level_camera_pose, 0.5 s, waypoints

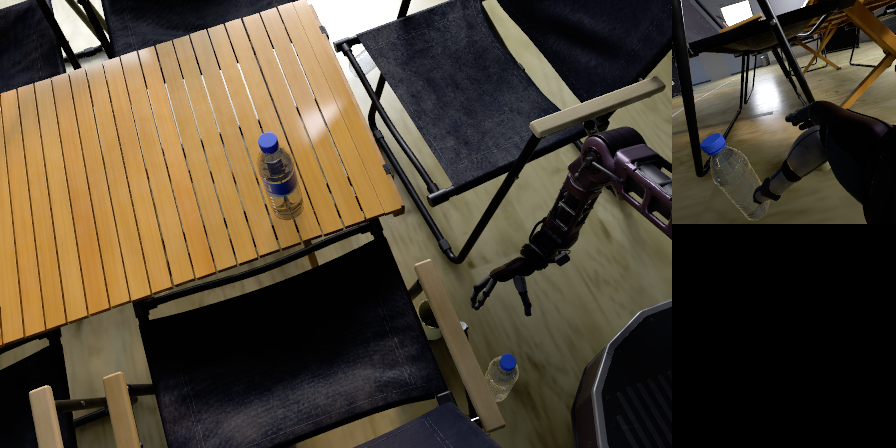R 232 1310 488, -18 54 -82, -98 -11 14, 81, tips 13 -16 101, 17 92 103, 3 95 102, -11 95 99, -24 92 83. Camera 1520, -8 88 47, 100 9 0
R558828372482554418402489514081t500500500i500500500m500500500r500500500l500500500

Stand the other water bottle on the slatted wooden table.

R561843361481534408402499520081i500503498
